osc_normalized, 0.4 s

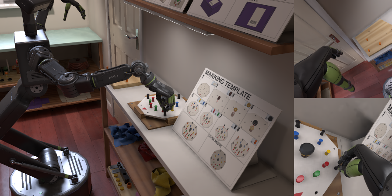R 512 -662 74, 6 -4 -100, 88 -46 7, 0, tips 15 39 124, 24 54 125, 6 54 125, -10 40 66, -22 39 59. L 287 175 343, 0 0 -100, -100 0 0, 96, tips 15 12 123, 21 -106 124, 4 -106 125, -13 -107 122, -28 -104 102. Base. Camera -25 -1737 685, 35 84 -42, 92 -38 0

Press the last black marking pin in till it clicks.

[-0.013, 0.001, -0.120, -0.002, -0.003, 0.000, 1.00, 0.006, 0.022, -0.007, 0.000, -0.009, 0.000, 0.000, -0.009, 0.000, 0.000, 0.003, -0.017, -0.002, 0.000, -0.012, -0.013, 0.012, 0.002, -0.002, -0.002, 0.000, -1.00, 0.000, 0.000, 0.000, 0.000, 0.000, 0.000, 0.000, 0.000, 0.000, 0.000, 0.000, 0.000, 0.000, 0.000, 0.000, 0.000, 0.000, 0.000]
